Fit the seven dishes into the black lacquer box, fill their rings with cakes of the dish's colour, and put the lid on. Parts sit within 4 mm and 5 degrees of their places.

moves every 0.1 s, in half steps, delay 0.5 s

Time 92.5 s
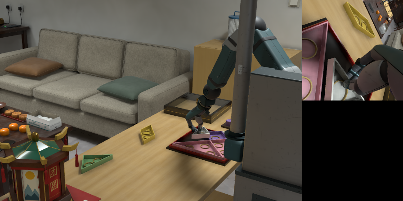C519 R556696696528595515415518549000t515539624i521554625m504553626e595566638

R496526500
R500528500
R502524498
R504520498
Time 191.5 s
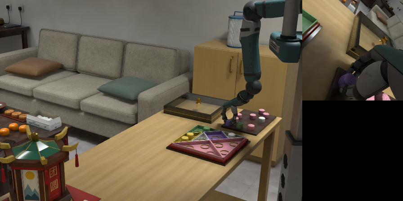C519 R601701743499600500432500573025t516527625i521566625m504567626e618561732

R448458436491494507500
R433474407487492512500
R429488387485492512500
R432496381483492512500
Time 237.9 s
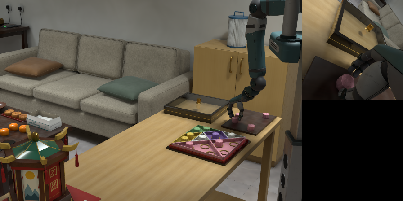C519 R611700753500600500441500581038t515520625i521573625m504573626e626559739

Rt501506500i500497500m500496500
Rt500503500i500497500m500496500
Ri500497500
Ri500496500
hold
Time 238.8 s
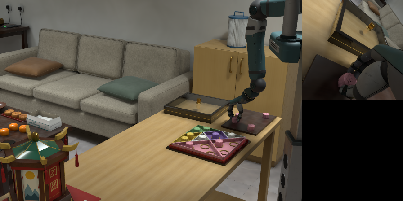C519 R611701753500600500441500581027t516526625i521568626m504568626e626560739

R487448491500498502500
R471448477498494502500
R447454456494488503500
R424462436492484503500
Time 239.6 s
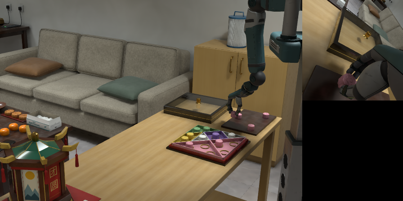C519 R607691750499600499439500579025t516526625i521566626m504567626e624551737

R427496390490478503500
R432498385490478503500
R440500380490478503500
R448500377490478501500
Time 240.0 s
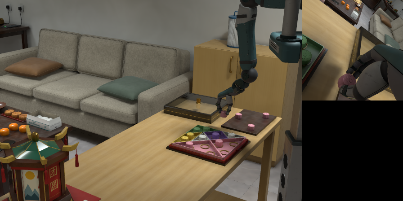C519 R590685733497600494428502569025t516526625i521566626m504567626e611545726

R457502376490480501500
R463504373490480501500
R471508370492478499500
R477512372492478499500
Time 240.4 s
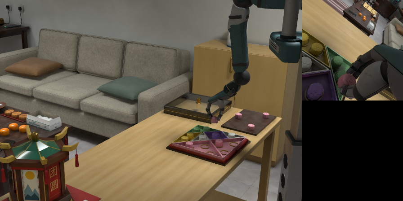C519 R576685711497599487418505557025t516526625i521566626m504567626e600543709

R486516381492480499500
R494522396492484499500
R500526428494490499500
R501528460
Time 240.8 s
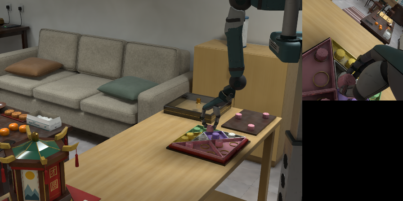C519 R568685686500598481411508544025t516526625i521566626m504567626e593544690

R502520482498498500500
R499508494500498500500
R500500498
hold
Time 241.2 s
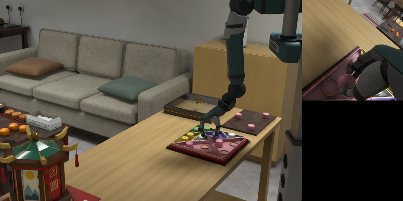C519 R566689663504597476406511531025t516526625i521566626m504567626e590547672

hold
hold
R500514500
R500528502
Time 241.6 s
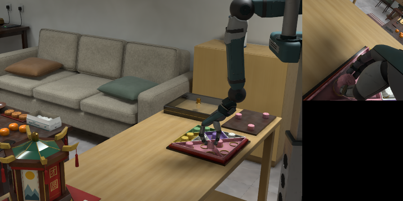C519 R566693660505597476405512530025t516526625i521566626m504567626e590551667

R500532502
R500528504
R499518506
R499508508
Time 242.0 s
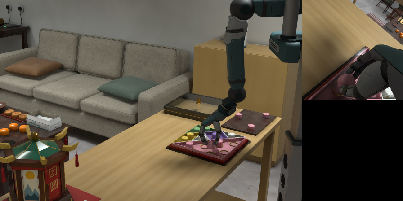C519 R566693660505597476405512530025t516526625i521566626m504567626e590551667

hold
R500502502500500500500
hold
hold
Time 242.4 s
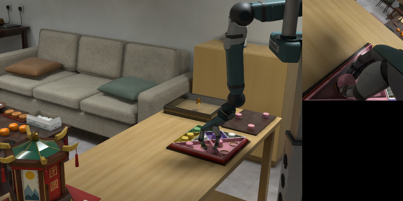C519 R566699660505597476405512530025t516526625i521566626m504567626e591556668

hold
Rt499493500i500507500m500507500
Rt499492500
R500496500t499492500
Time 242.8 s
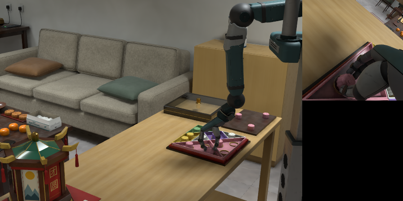C519 R566700661505597476405512530025t516526625i521566626m504567626e591558668

R500490500t500497500
R500478500t500500499
R505468495
R525476475500492500500t500501500
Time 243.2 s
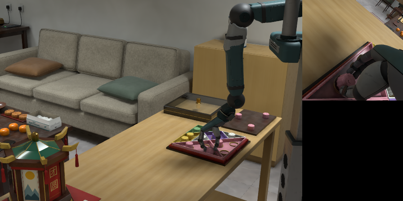C519 R566700661505597476405512530031t515523625i521569626m504570626e591558668

R541490455500486500500
R536506462500488500500
hold
R502488504500500500500
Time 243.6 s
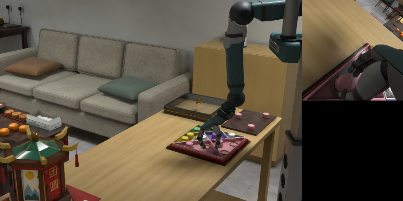C519 R566697661504597476405512530039t515519624i521573626m504574626e591556668

R496464519500502500500
R492450551504508502500
R490450588508512503500
R494460620510516503500
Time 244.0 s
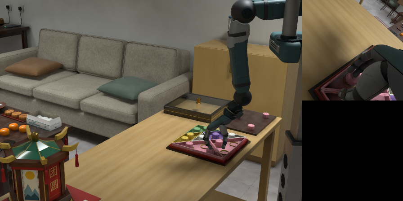C519 R573695655506597477403511523039t515520625i521573626m504574626e591553663

R501472633512518501500
R510482638512518501500
R520488639514518500500
R528494642514518500500
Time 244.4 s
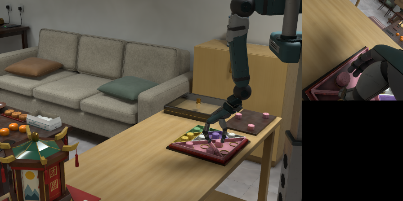C519 R571688662504598479404510527039t515520625i521573626m504574626e590548667

R536496641514518498500
R546498636512518497500
R555498630512518497500
R565500627514518496500
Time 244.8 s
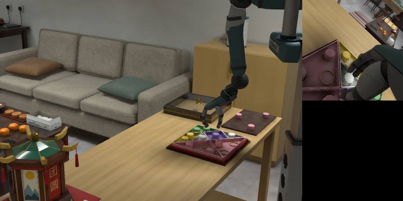C519 R571683688501599486408506539039t515520625i521573626m504574626e592541686

R573502624514518496500
R582504619513520494500
R590506614511520495500
R595510608511518493500
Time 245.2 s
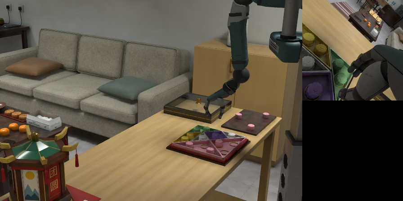C519 R578682716501600495414504551039t515520625i521573626m504574626e599540707

R600514599511518493500
R598522583511516493500
R588530568509514493500
R558536546505508495500
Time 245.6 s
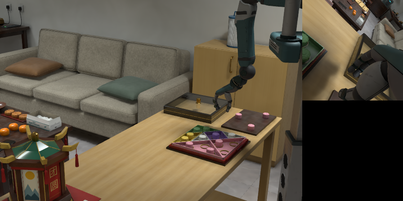C519 R593682740504600503422501562039t515520625i521573626m504574626e611541725

R531536523502504498500
R511524507
R504508502
hold
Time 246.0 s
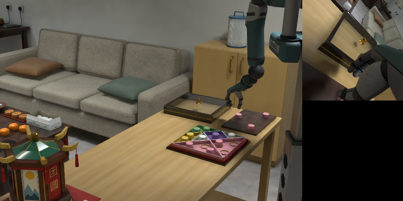C519 R612686760509599510430499572039t515520625i521573626m504574626e626544739

R502498500500500500500
hold
R500500500
R500510504
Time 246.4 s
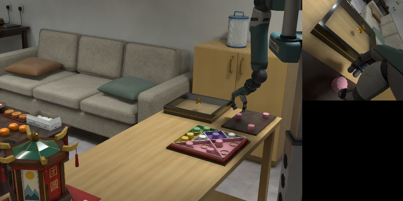C519 R617692764511599511432500574039t515520625i521573626m504574626e632551743

R501528512
R502542514
R501546508500500500500
R500536502
hold
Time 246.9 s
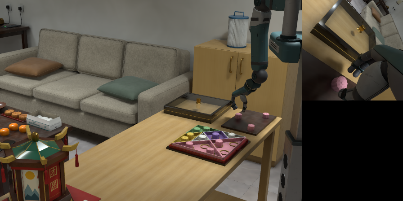C519 R618692764511599511432500574039t515520625i521573626m504574626e632551743

hold
hold
hold
Rt501507500i500497500m500496500
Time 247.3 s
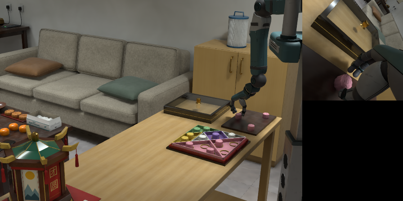C519 R618699766512599511433500574039t515520625i521573626m504574626e633558743

hold
Rt501507500i500497500m500496500
Rt500503500i500496500m500496500
Rm500496500
Ri500496500
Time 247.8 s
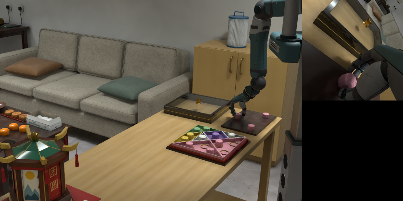C519 R618701766512599511433500574039t515520625i521573626m504574626e633560743

hold
hold
hold
R500482500
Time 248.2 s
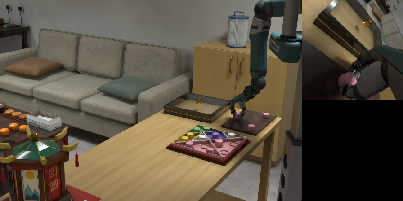C519 R618701766512599511433500574027t516526625i521569626m504569626e633560743

R498462498
R485448492500496500500
R469446479498492500500
R441452461494484499500
R417462443492478499500
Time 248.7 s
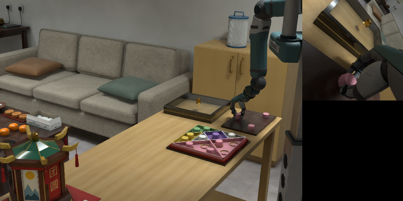C519 R618701766512599511433500574025t516526625i521567626m504567626e633560743

R405474428492474499500
R402482417492474499500
R405488408492474497500
R408492404492472497500
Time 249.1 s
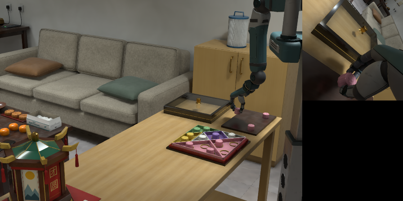C519 R615692764511599511431500572025t516526625i521567626m504567626e630551742

R414496397492472497500
R419498391492474497500
R426498386492474497500
R434500383493474495500
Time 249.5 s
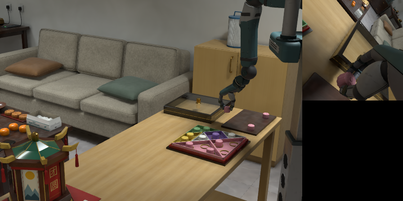C519 R597686750511599508420504559025t516526625i521567626m504567626e617544732

R442502378493474495500
R447504375493474495500
R455506372493474495500
R463510371495474495500
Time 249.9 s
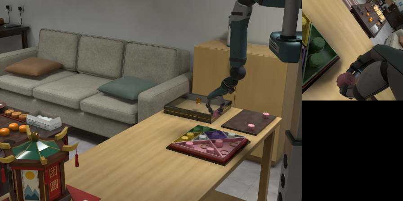C519 R580685730513599504410510542025t516526625i521567626m504567626e605542717

R472518380495476495500
R480522396495478495500
R489528427498486496500
R493528457498492498500
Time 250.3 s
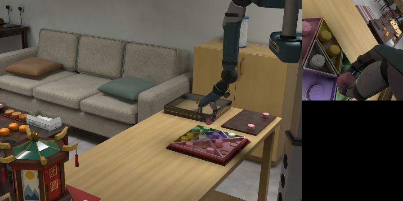C519 R569685706516599502404515524025t516526625i521567626m504567626e596541699

R500520480
hold
hold
hold
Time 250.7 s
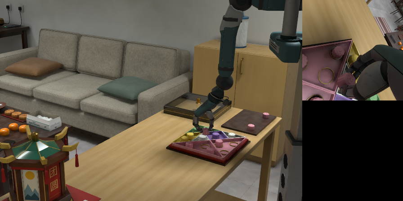C519 R563689683520598503402520507025t516526625i521567626m504567626e591544682

hold
hold
hold
hold
